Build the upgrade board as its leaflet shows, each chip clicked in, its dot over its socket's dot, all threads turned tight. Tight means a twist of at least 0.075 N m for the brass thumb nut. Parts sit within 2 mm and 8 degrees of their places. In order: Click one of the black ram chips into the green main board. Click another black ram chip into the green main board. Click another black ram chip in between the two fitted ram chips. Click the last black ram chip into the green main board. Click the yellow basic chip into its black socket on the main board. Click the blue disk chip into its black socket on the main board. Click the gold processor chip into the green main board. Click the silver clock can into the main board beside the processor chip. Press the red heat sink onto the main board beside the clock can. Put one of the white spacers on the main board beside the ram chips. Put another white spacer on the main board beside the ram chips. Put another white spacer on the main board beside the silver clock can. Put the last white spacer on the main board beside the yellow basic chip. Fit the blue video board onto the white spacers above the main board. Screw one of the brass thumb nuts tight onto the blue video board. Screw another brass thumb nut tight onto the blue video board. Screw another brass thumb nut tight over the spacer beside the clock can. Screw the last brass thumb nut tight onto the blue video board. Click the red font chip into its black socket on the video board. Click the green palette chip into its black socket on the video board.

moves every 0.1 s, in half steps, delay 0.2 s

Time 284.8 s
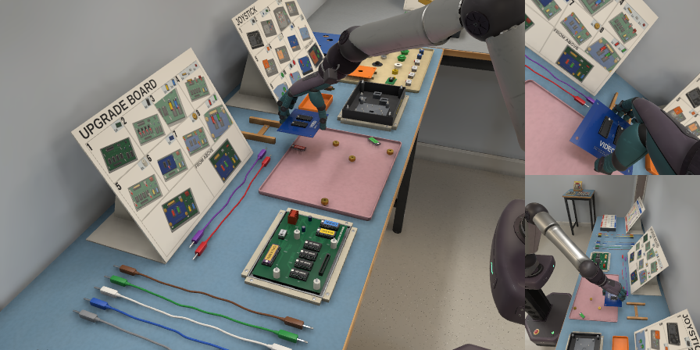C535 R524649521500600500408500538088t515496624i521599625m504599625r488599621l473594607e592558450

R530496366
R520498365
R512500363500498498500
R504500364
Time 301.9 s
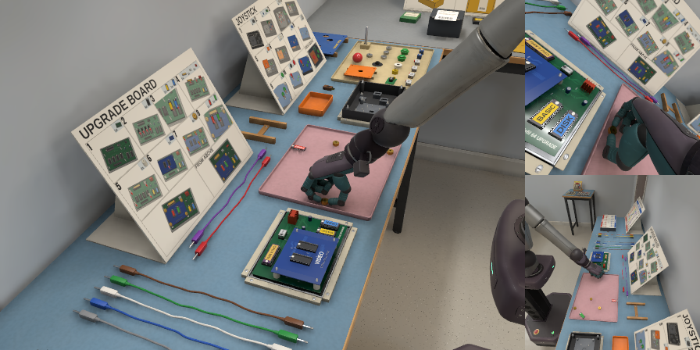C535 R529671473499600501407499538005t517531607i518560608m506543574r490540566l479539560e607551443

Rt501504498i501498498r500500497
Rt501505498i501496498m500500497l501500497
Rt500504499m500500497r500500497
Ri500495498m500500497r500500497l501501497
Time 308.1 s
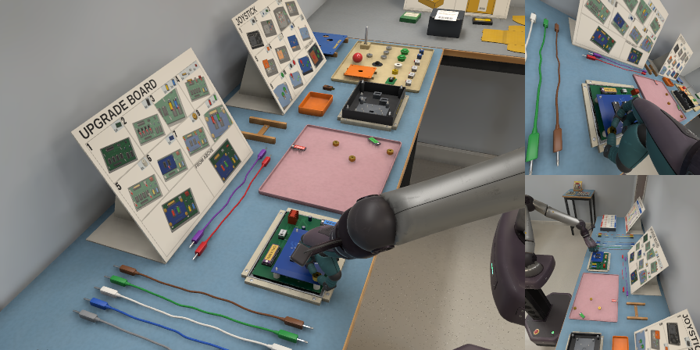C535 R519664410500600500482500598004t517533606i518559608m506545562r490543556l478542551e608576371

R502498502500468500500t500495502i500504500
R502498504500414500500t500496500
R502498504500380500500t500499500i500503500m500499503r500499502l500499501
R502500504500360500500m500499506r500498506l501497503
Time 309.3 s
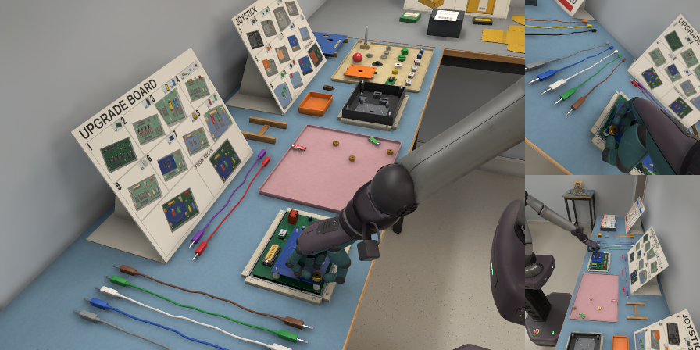C535 R519665410501600500402501518011t517529607i517565608m506543573r490540565l478539559e611552409

R500496502498456502500
R502496502498456502500e481494587
R502496502498454500500
R502496500500452500500
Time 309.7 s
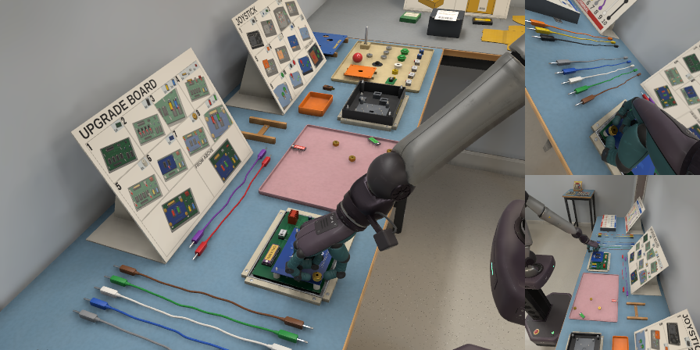C535 R519664410501600500400501492011t518529607i517565608m506544574r490540566l478539559e608550424

R500498500500450500500e479508587
R500498500498448502500e481512581
R500496500498446502500
R500496500498446502500
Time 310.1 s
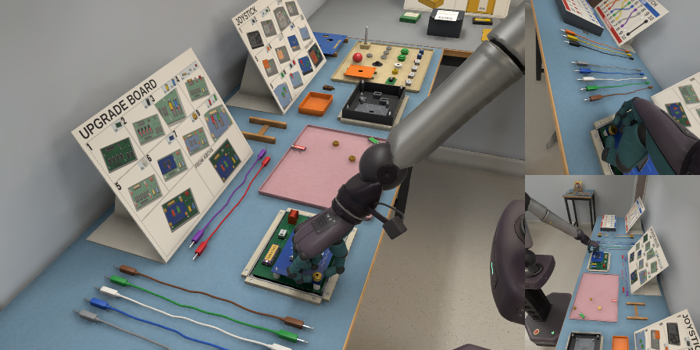C535 R519664410501600501407501463011t518529607i517565608m506544574r490540566l478539559e604551438

R500496500498430500500t500505500i501495500
R500498498498402500500
R500496498498376500500i501495500
R500496500498360502500t500500499i500495500
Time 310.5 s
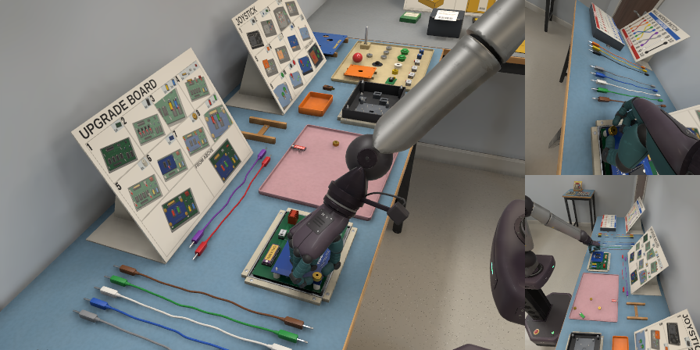C535 R518664410501600501423501437008t518531607i518563608m506544574r490540566l478539559e600555450

R500498500498364502500t499498500i500495500e412572562
R502500502498382500500i500494499
Rt500502499i501498498
R504500504500488498500t501506497i501496496m500500497r500501498l501501498
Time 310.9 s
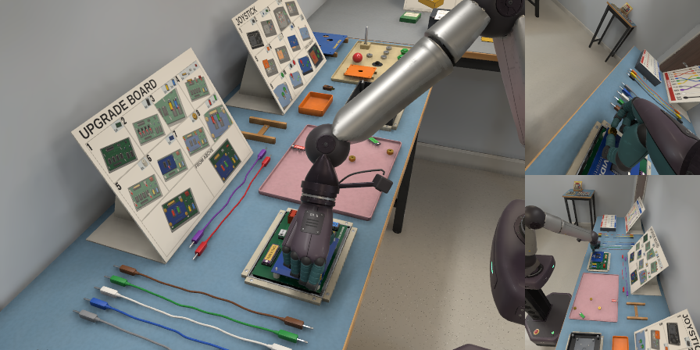C535 R518664409500600500485500401006t518530607i518559609m506544574r490540566l478539559e587565462

R502500504502550500500t501508496i501494495r500500497
R504498504502598500500i501493496m500500497l501501497
R504498504502628500500i502492496m500500497r500500497
R504500506500644500500m500500497r500500497l500500498
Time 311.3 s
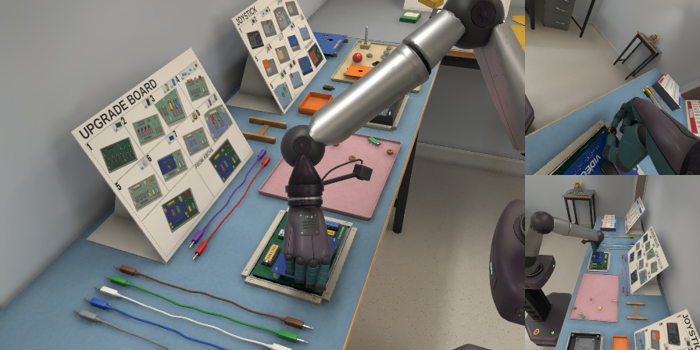C535 R518664410500600500483500401004t518533606i518559608m506544571r490540563l479540557e589564461

R506500506500634500500m500500497l500500498
R506500504500606502500t501506498m500500497r500500497l500500498
R506500504500580502500
R506500504500564502500m500500497r500501497l500501498
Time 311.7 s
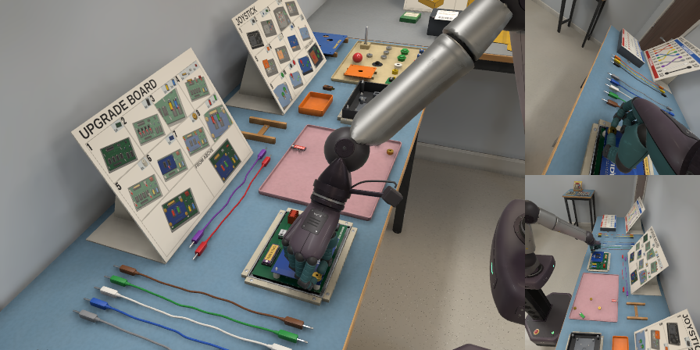C535 R518664410501600500422501437004t518533606i519559608m506544568r490540560l479540555e601554449

R506500502500556500500
R506500502500554500500m500500497l500501498e523488416
R506500502500550500500m500501498r499501499l500501498
R506500502502548500500
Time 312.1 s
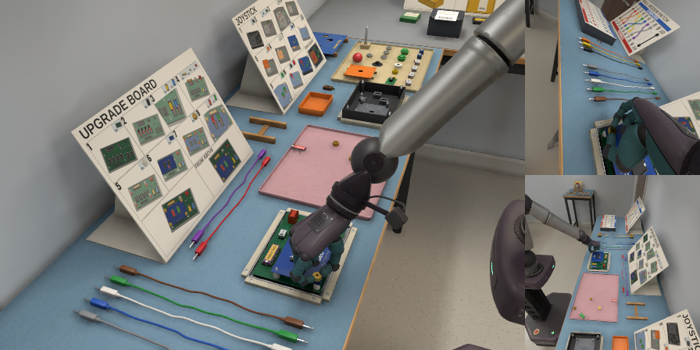C535 R518664410501600500406501466004t518533606i519559608m506544565r491541557l478541552e605551436

R506500500502546500500e520498409
R506500500502546500500m500500499r500501499
R506500500500544502500
R506500500500544502500
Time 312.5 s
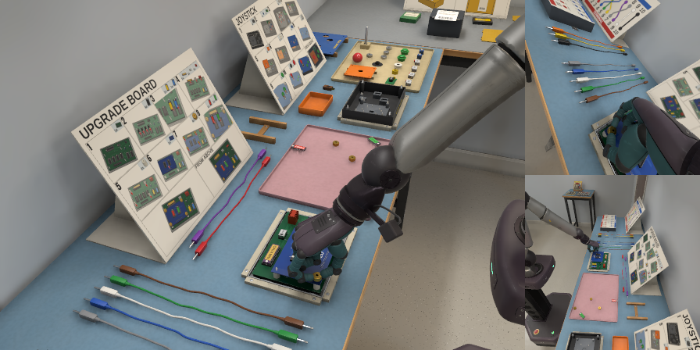C535 R518664411501600500400501492004t518533606i519559608m506545563r490542557l478542551e608550422

R506500500500548500500e520516407
R506500500502562500500e523526392
R506500502502576500500
R506500500502588500500
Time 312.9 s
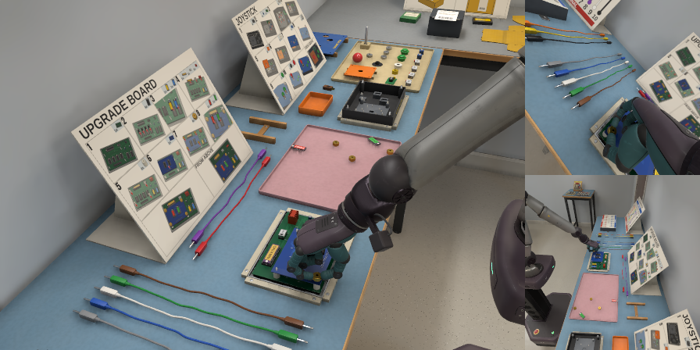C535 R519664411501600499402501519004t518533606i519559608m506545562r490542556l478542551e611552408

R506498500502608502500
R506498498502626502500
R506498498502642502500
R506498496502646502500t500505498i500493497r500501500
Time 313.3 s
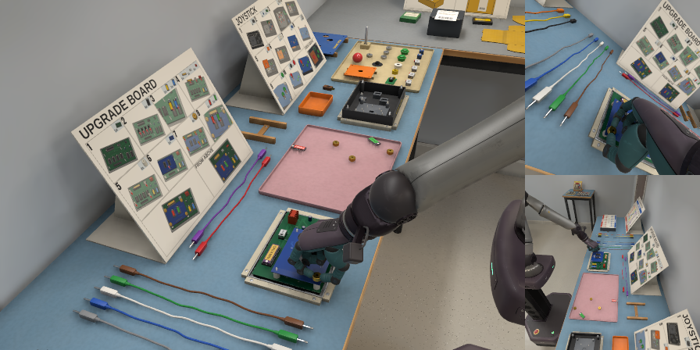C535 R519664411501600499420501560004t518533606i519559608m506545562r490542556l478542551e613562386

R504498496502630500500t500502499i500497499
R504498496502604500500t500499500i500501500r500499500
R504498498500548500500t500497500i501503499r500499500
R502498500500488500500t500495500i500505499
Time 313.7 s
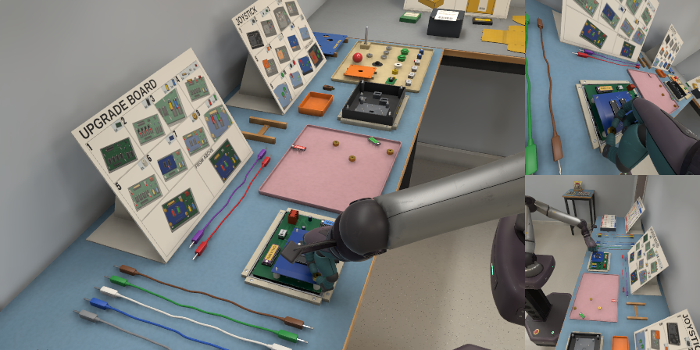C535 R519664410500600500490500600005t518532607i519559608m506545562r490543556l478542551e606577371

R502498502500430500500
R502498504500388500500t500499500i500503500m500499502r500500502l500499501
R502498504500364500500i499502501m500499506r500500504l500498504
R500500502500356500500m500500507r500499503l501497504
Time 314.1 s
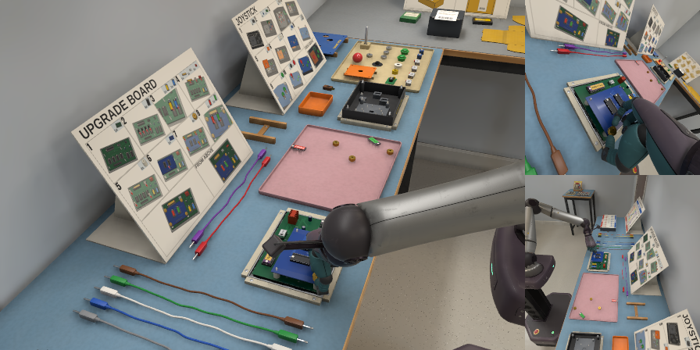C535 R519664410500600500469500595011t518528607i519564607m506545563r490542557l478542551e609573373

R500500500500366500500t499500500i499501500m500501507r500499506l501499505
R500500500500382502500m500500506
R500498498498396502500r500499504l500500503e485438643
R500496500498414502500m500499503r500500502
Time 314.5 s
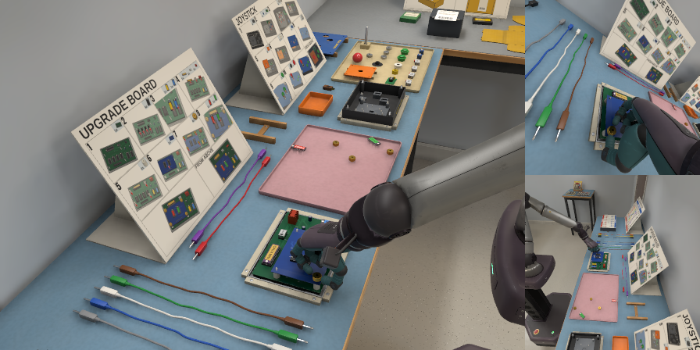C535 R519664411502600500417501556011t518529607i518565608m506544570r490541562l479539556e613558393

R500494500498432502500r500500502l500500502
R500494502498446502500e482478597
R500496500498454502500
R500496502500456502500
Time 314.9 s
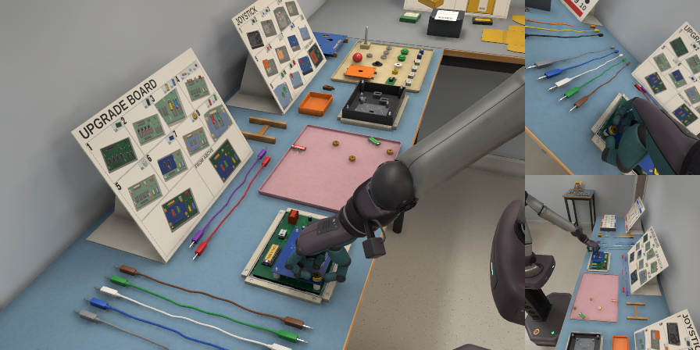C535 R519664410501600500400501508011t517528607i518565608m506543574r490540565l478539559e610551413

R500498502500456502500
R500496502500456502500
R500496500500454500500e482504591
R500496500498450500500e481508587
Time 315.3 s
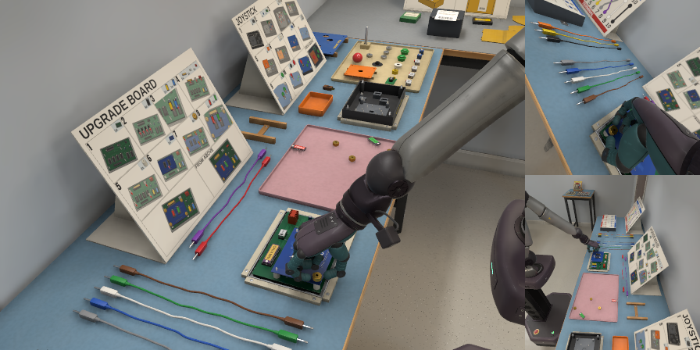C535 R519664410501600501401501487011t517528607i518565608m506543574r490540566l478539559e607550427

R502496500498448500500
R502496500498446500500
R502496500498446502500
R500496498498434502500t500505500i500495500e471522578
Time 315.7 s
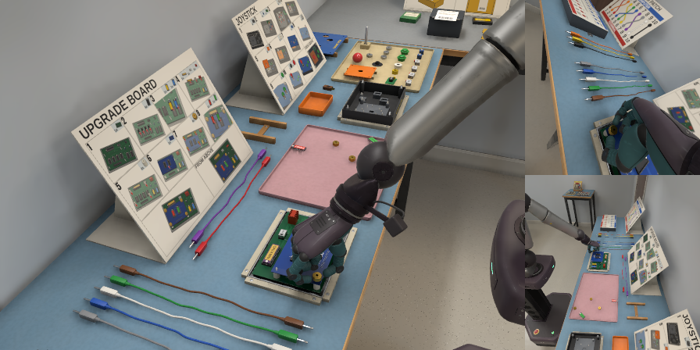C535 R519664410501600501408501461011t517528607i518565608m506543574r490540566l478539559e604551440

R500498498498408500500
R500496498498380500500i500495500
R500498498498362500500t500501500i500495500
R500498502498362502500t500497499i500495500
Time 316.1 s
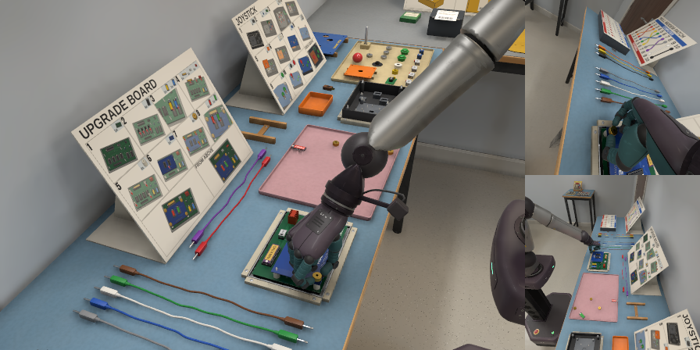C535 R518664410501600501438501422005t517532607i518561608m506543574r490540566l478539559e598556454

R500500502498378500500i501495500
R502500502500406500500t500501499i500499499
R504500502500442500500t501505498i501497497m500500499r500500499l501500499
R504500504t501508498i501494496m500500497r500500497l501500497
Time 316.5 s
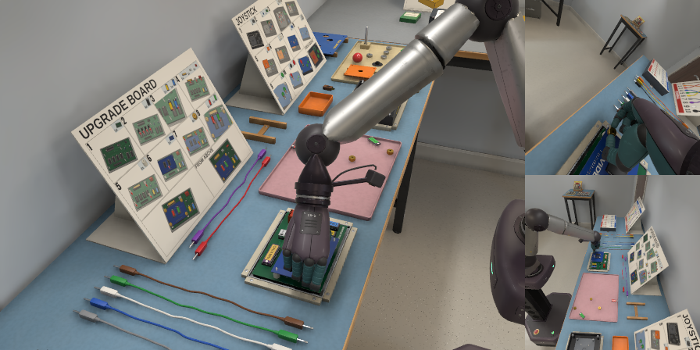C535 R518664409500600500497500400006t517529606i518558609m506543574r490540566l478539559e585567464

Rt500507497
Ri501492496m500500497r500500497
Rm500500497r500500497l500500498
R502500502500502500500m500500497l500500498
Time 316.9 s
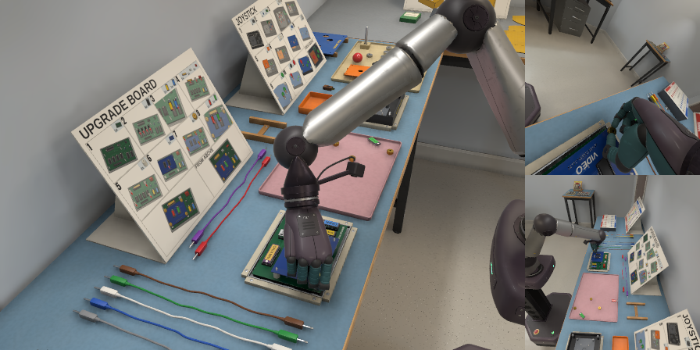C535 R518664409500600500515500401003t518533606i518559608m507543571r490540563l479540556e582569464

R502500502500522500500m500500497r500500497l500501498
R502500502502548500500
R502500504502584500500m500500497r500501497l500501498
R504500504500614500500
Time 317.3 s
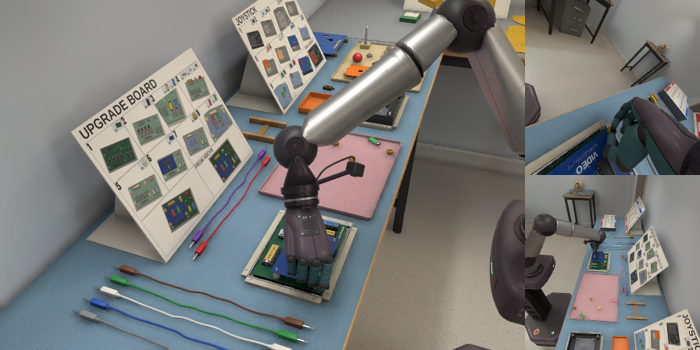C535 R518664409500600500510500401003t518533606i518559608m507543568r490540560l479540554e584568464

R504500504500636500500
R504500504500644500500m500501498r499501498l500501498
R506500504500626500500
R506500504500596502500
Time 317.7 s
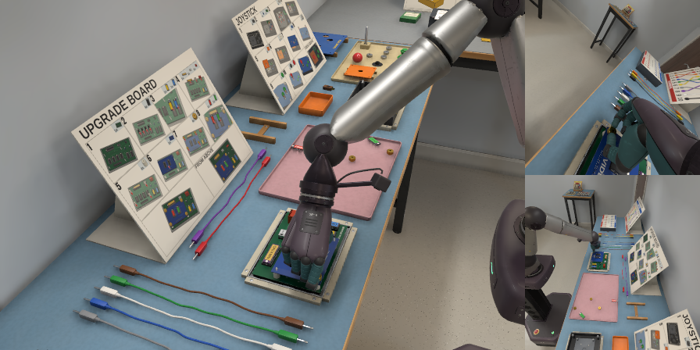C535 R518664410501600500451501413003t518533606i518559608m507543565r490541558l479541552e597557456

R506500504500572502500m500501498r500502499
R506502504500560500500
R506502502500554500500
R506502502500552500500e521488415
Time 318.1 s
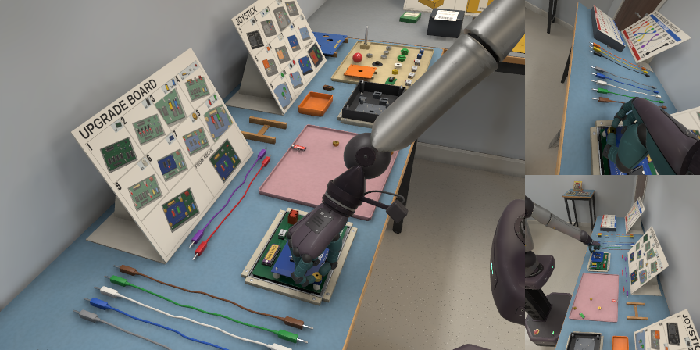C535 R518664410500600500411500455004t518533606i518559608m507545563r490543556l478542551e604552442

R506502502502550500500
R506500502502546500500e521496411
R506500500502544500500
R506500502500544500500
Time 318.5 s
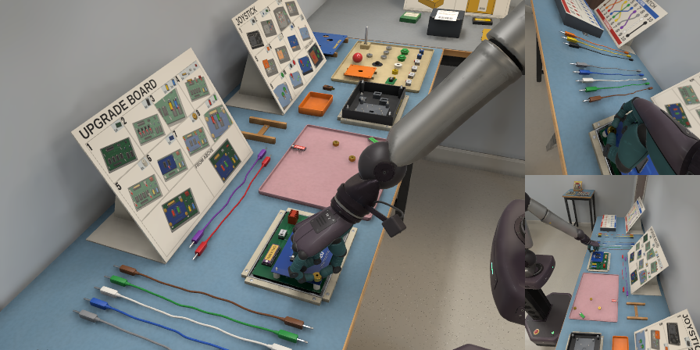C535 R518664410500600500402500479004t518534606i518559608m507545562r490543556l478542551e607550428

R506502500500544500500e519510411
R506502500500544500500
R506502500502550500500e520520405
R506502502502566500500
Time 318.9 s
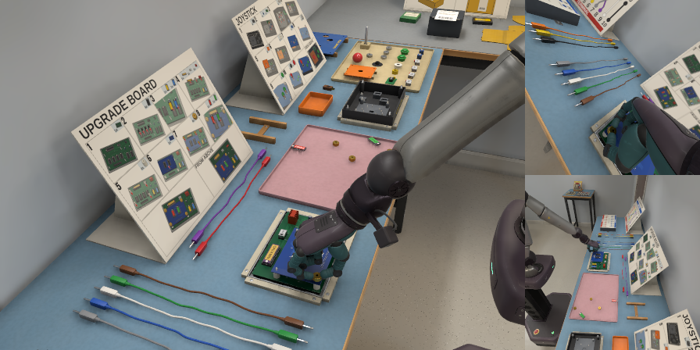C535 R518664410500600499400500503004t518534606i518559608m507545562r490543556l478542551e610551414

R506500502502580500500e522542368
R506500500502594500500
R506500500504612500500
R506498500504630500500
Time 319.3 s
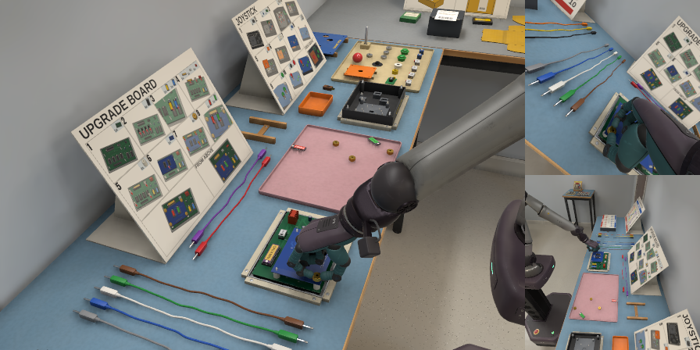C535 R519664411501600499408501538004t518534606i518559608m507545562r490543556l478542551e613556396

R506498498504644500500
R506500498502642500500t500503499i501495498
R504500496502624500500t500501499i500499499
R504500496502590500500t500498500i500502500
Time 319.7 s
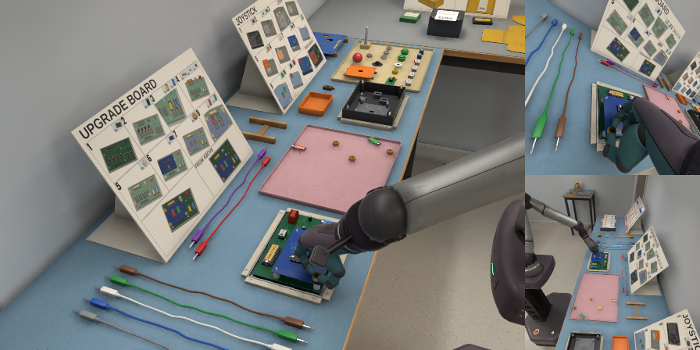C535 R519664410500600500464500593004t518533606i518559608m507545562r490543556l478542551e610571374

R504500498500530500500t500496501i499504500
R502500502500470500500t500495500i499504500
R502498504500414498500
R502498504500380498500t500499499i500503499m500499504r500498504l500499503
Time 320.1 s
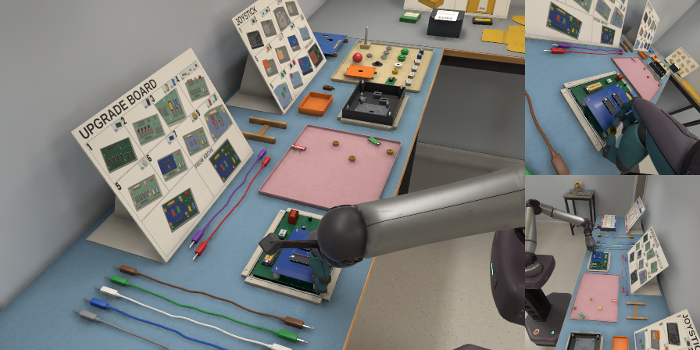C535 R519664410500600500497500600008t518531606i518562608m507545562r490543556l478542551e605577370

R502498502500360500500m500498507
R500500500500358500500i500501500m500498508r500498507l501498506
R500500500500372502500t500500501m500499507r500500504
R500500498500388502500m500500505r500500504l500500503
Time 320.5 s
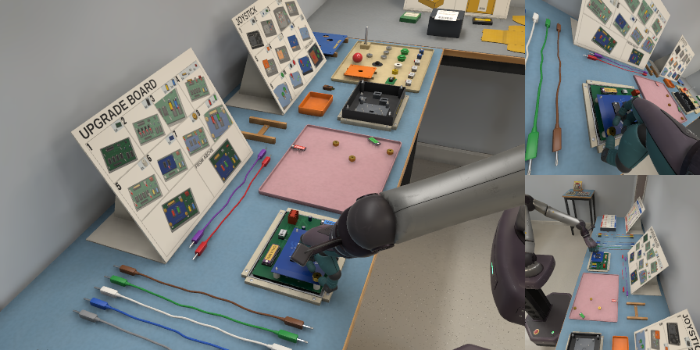C535 R519664411501600500438501578011t518529606i518565607m507544567r490541559l478541553e613563383

R500498498498402502500r500500502l500500502
R500496500498418502500t499500500r500500502l500500502e480458631
R500494500498436502500m500500501r500500502l501499502
R500494500500448502500
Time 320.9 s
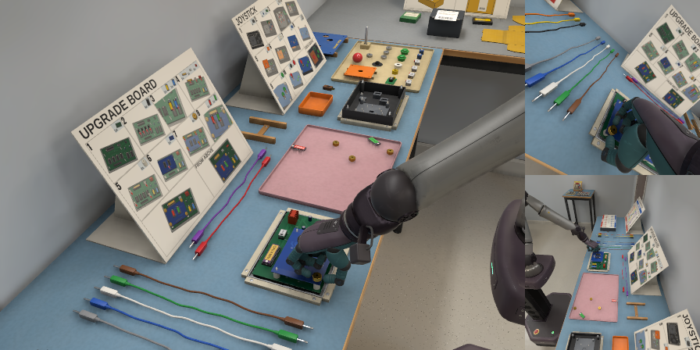C535 R519665410502600500404502527011t518528607i518565608m507543573r490541564l478540558e611553406

R500496500500454502500r500499501
R500496502500456502500r500499501
R500496502498456502500e481496589
R502496502498456500500
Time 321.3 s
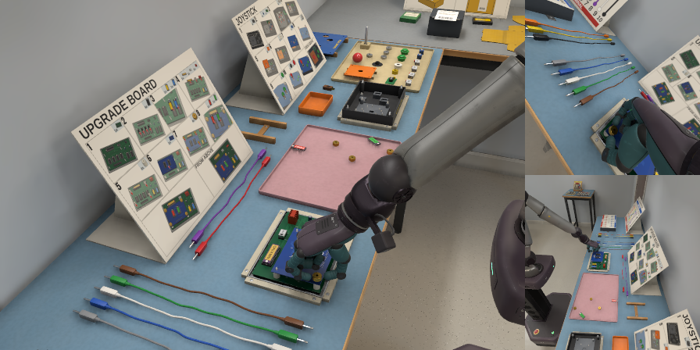C535 R519664410501600501400501497011t517528606i518565608m507543574r490541566l479539559e608550421

R500496500498452500500
R500498500500450500500e477508590
R500496500500448500500e479512583
R500496500498446502500e479514575
